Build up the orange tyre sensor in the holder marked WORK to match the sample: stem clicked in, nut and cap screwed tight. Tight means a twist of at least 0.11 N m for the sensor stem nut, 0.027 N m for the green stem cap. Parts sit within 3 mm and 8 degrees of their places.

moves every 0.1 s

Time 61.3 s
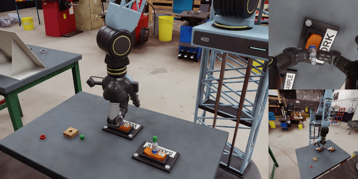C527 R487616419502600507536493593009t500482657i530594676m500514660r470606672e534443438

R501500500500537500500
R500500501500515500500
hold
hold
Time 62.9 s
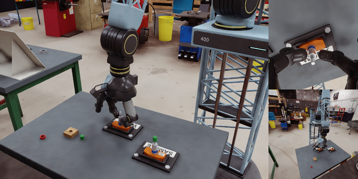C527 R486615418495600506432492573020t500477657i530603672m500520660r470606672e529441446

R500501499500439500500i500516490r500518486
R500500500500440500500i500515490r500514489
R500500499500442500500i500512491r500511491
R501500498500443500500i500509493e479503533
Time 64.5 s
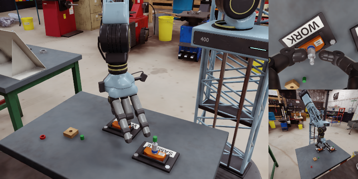C527 R487615417503600494551494414021t500477657i530624657m500521660r470624657e498458495

R501500501500457499500
R501500501500457499500e486522519
R500501501500456500500
R500501500500455500500e489520513
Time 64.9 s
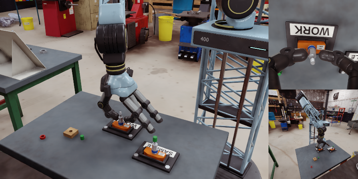C527 R487615418506600497592493462021t500477657i530624657m500521660r470624657e493466503

R501500500501455500500
R500500501501455500500e491518509
R500500501501455500500
R499500501500455500500
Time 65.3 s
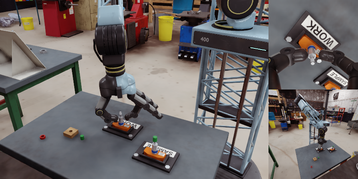C527 R487615418506600502596494526021t500477657i530624657m500521660r470624657e489473507

R500500500500454500500e493515506
R499500501501454500500
R499500500501454500500
R499500499500458500500e496509501
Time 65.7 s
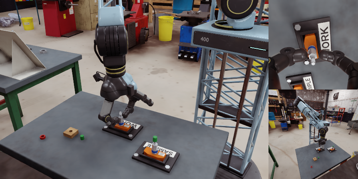C527 R487615419504600505566493575021t500477657i530624657m500521660r470624657e487478509

R501500500500474500500
hold
R500500500
hold
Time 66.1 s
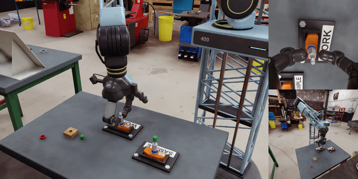C527 R487615418503600506547493588021t500477657i530624657m500521660r470624657e486480509

R500500500500499500500t500502500m500498500
R500500500500494500500t500505500m500495500
R500500499500490500500
R500500499500494500500m500495500
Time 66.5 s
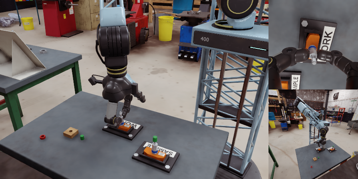C527 R487615418502600506539493592013t500481657i530624657m500517660r470624657e486480509

R500500500500501500500t500503500m500495500
R500499500500506500500t500499500m500499499
R500500500500509500500t500501499i500497503m500497498r500497502e500501501
R501500500500520500500t500503498i500493506m500494496r500493506
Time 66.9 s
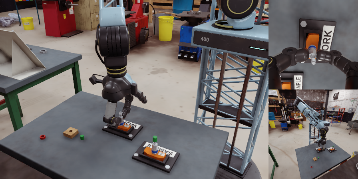C527 R487615418503600506548493587011t500481658i530623658m500515660r470622659e486480509

R501500500500531500500i500493506m500493496r500492506e502495499
R501500499500540500500t500504498i500492506m500493497r500492506
R501500499500545500500t500505498i500492506r500492506e504491498
R501500499500547500500i500492506r500492505
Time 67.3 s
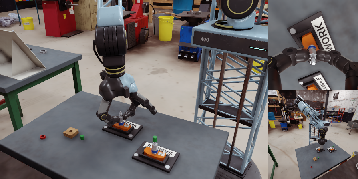C527 R487615418506600503589493546009t500482657i530613666m500514659r470612666e487477508

R501500500499546500500i500492505r500492505e506487497
R501500499499545500500i500492505r500492505e507485496
R501500500500544500500i500493504r500492505e507486495
R501500499500544500500i500493504r500492505
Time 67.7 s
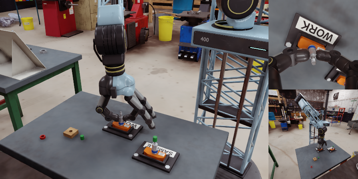C527 R487615418506600499598493483009t500482657i530604672m500514659r470603672e490471506

R501500499500544500500t500504498r500492504e508484490
R501500499500543500500i500495502
R500501499500543500500e510482486
R500501499500543501500i500497501r500498501
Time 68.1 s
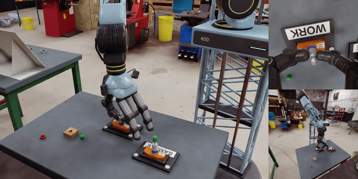C527 R487615417504600495569493428009t500481657i530598675m500514659r470596676e494463501

R500500498499544501500i500496502e513481482
R500500498499544500500
R500500499500543500500
R500500499500543500500
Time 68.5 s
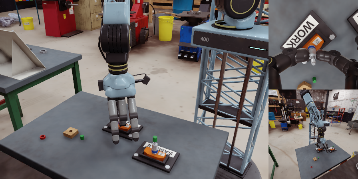C527 R487615417500600493513493401009t500481657i530594677m500514659r470595676e500455492

R500500498500544500500e517482472
R500500499500544500500
R499500499500545501500
R499500499500546501500e521485466
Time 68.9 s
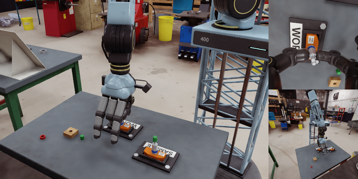C527 R486615417496600494451493413009t500481657i530594677m500514659r470595676e508448480

R500500500500546501500
R499500500500547500500
R500500499500550500500
R500500500500552500500e520493467
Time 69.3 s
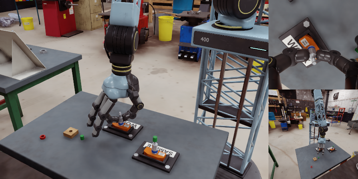C527 R486616417493600498406493466009t500482657i530594677m500514660r470595676e516443466

R500500501500555501500
R500500501500557501500e520496469
R500500501500559500500
R500500502500559500500
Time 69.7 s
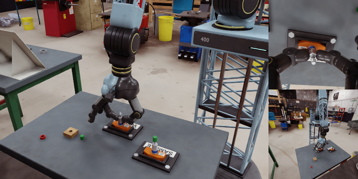C527 R486616418494600503412493546009t500482657i530594677m500514660r470595676e524442455

R500500501500559500500
R501500500500558500500
R501501501500558500500e511503480
R501500501500558500500
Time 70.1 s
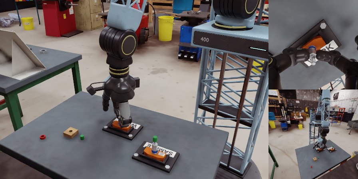C527 R486616419498600506477493597009t500482657i530594677m500514660r470595676e529442445

R501500500500559500500
R501500499500556500500e509503484
R501500500500537500500
R500500500500515500500
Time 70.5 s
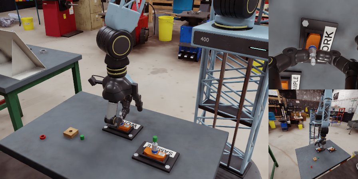C527 R487616419502600506541494591009t500482657i530594677m500514660r470595676e533443439

hold
hold
R500499500500498500500m500495498
R500499501500496500500t500501499m500498499
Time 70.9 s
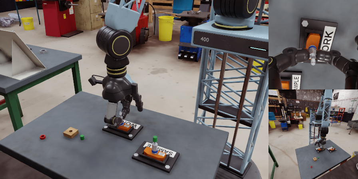C527 R487616419502600506540493592009t500482657i530594677m500514660r470595676e533443439

R500499501500495500500t500499500m500501500
R500500501500494500500
R500500500500487500500t500499500
R500500500500477500500t500499500m500501500
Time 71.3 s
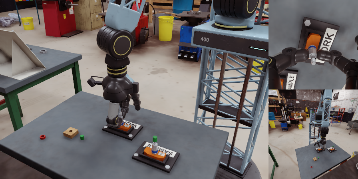C527 R487616419501600507525493597012t500480657i530594677m500516660r470595676e533443440

R499500500501462500500t500497500m500503500
R499500500501449500500t500495500m500504500e491498515
R499500499500442500500t500495500
R499499500500441500500t500498500i500504498r500504498
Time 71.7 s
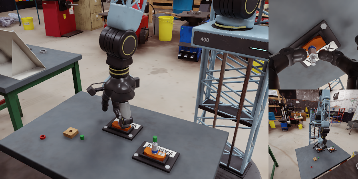C527 R486616419497600507454493589021t500476657i530594677m500520660r470595676e529442445

R499499499500441500500t500501500i500517491m500502500r500516491
R500500499500441500500i500523486r500517491e486499523
R500501500500441500500i500521486r500516490
R500500500500441500500t500500501i500514490r500515489
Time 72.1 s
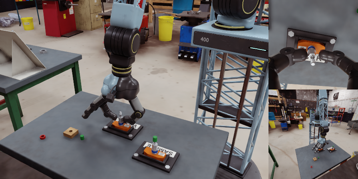C527 R486616418493600503406492533021t500477657i530615664m500521660r470612667e524441454

R500500498500443500500i500508493r500512491e480503531
R501500499500444500500i500504496
R500500500500447499500i500503498r500503497
R501500500500449499500
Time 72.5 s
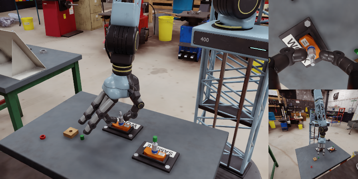C527 R486615417493600496416492446021t500476658i530624657m500521660r470622660e516443466

R501500500500452500500r500503497e477511536
R501501500500454500500r500505496
R500500500500457499500
R500500500500471499500r500503497
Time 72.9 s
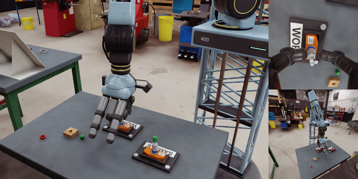C527 R486615417497600493466493406021t500476658i530625657m500521660r470625657e508448480

hold
hold
hold
R500501501500502500500t500502500m500498500
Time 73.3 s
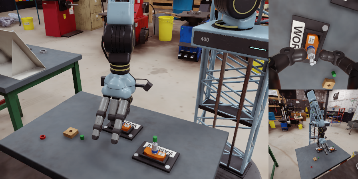C527 R486615417497600493469492405021t500476658i530624657m500521660r470625656e506449483

R500501502500503500500t500505500m500495500
R501500501500504500500t500505500m500495500
R500500501500505500500t500504500m500495500
R500500500500506500500t500504500m500495500
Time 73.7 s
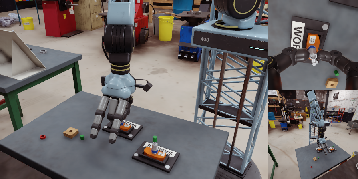C527 R487616418497600493463492407012t500481658i530624657m500516660r470625656e507448482

R500500500500509500500t500499500m500499500
R499500500500519500500t500503497i500497502m500494496r500497503
R499501500500530500500t500508495i500493506m500487492r500493506e512493479
R499501499500540500500t500511493i500493506m500482489r500493506
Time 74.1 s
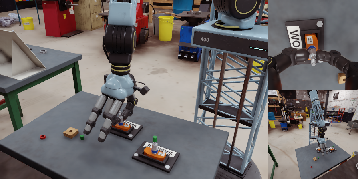C527 R486616418495600495436493424010t500481658i530620661m500514659r470621660e510446476

R499501500500546500500i500492506m500484491r500492506
R499501500500550501500t500512494i500492506m500483491r500492506e521491465
R499501500500552501500i500492506r500492506
R499501500500555501500i500492505r500492505
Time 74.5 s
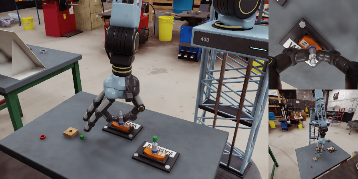C527 R486616418493600499401493486009t500481657i530611668m500514659r470612667e518443464

R498501501500558501500i500492505r500492505
R499501501500560501500i500492505r500492505
R499501502500561501500i500492504r500492505e516500472
R499501502500554501500r500493504
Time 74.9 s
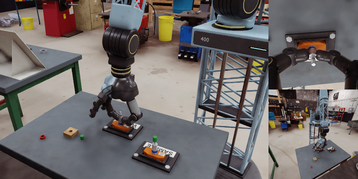C527 R486616418494600504418493557009t500481658i530602673m500514659r470603673e525442452

R499500502500538501500
R499499502501524501500i500496502
R499499502501518500500
R499499502501514500500t500512493i500497501r500498501
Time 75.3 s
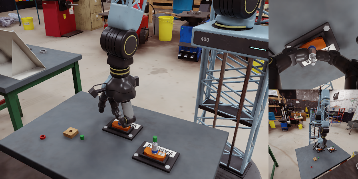C527 R486616419497600506453493588009t500481658i530596676m500513660r470599675e528442447

hold
R499500501500502501500
hold
hold
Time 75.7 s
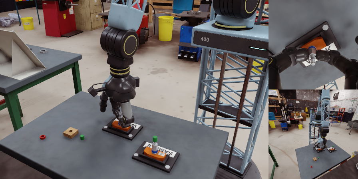C527 R486616419496600506456493590009t500481658i530595676m500513660r470597676e529442446

R499499502501505500500
R499499502501510500500
R500500502501513500500
R500500502500512500500
